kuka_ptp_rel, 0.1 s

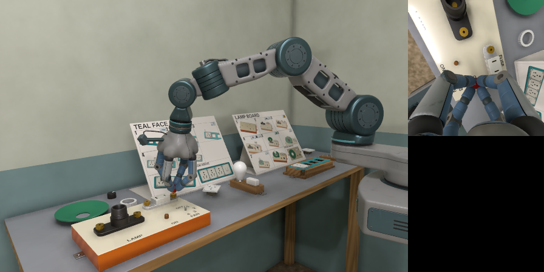R joints 16 -66 46 68 20 58 107, 605 307 119, 21 -3 -98, 26 -96 9, 11, tips 0 -14 155, 15 0 156, 0 15 156, -15 0 156. Torso joints 592. Base. Camera 66 861 374, 60 -78 -15, -79 -61 -2

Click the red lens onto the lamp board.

PTP_REL {A1 -5.63, A2 5.26, A3 1.75, A4 -3.27, A5 2.93, A6 3.40, A7 -3.65}
GRIP(0.0)
SET_index({index_x 1.0, index_y 0.0, index_z 0.5})
